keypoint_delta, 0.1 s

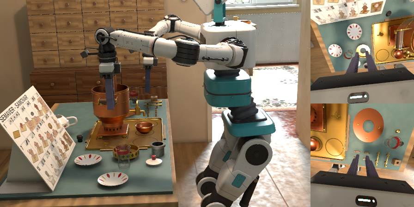R -62 533 2093, -8 100 0, 1 0 100, 26. L -185 450 1549, 0 100 0, 1 0 100, 26. Base. Camera 675, -1 28 96, 100 4 0

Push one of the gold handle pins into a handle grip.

R529530534496500502496499502 L500500500500500501500500501 B500500500
